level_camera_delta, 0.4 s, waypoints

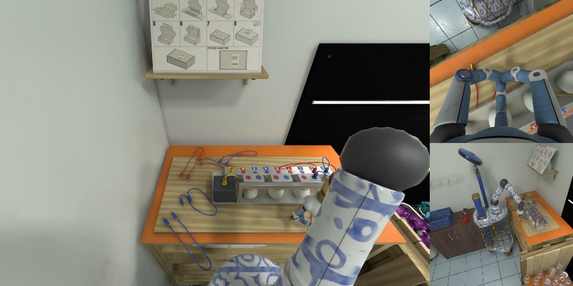R 340 676 324, -25 97 -1, -58 -14 81, 0, tips 0 -7 133, 5 4 132, -6 3 133. Base. Head 0 40. Camera 1607, 0 64 76, 100 0 0

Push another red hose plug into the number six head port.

R519447508510502488519t500489500i511505500m490506500 B500500500
